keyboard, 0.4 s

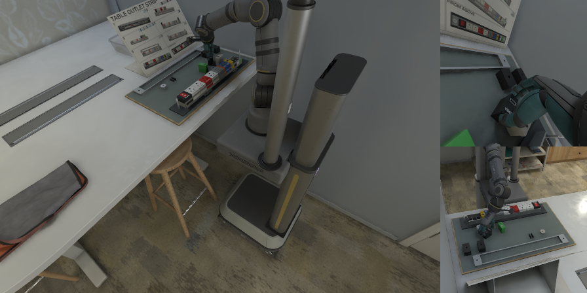R -89 554 1077, 0 100 0, 16 0 99, 40, tips 13 13 104, 18 66 105, 3 66 105. Base. Camera 1607, -5 77 64, 100 6 0

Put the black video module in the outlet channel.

> d2 r48 s2 q2 x15 index -1 -1 0
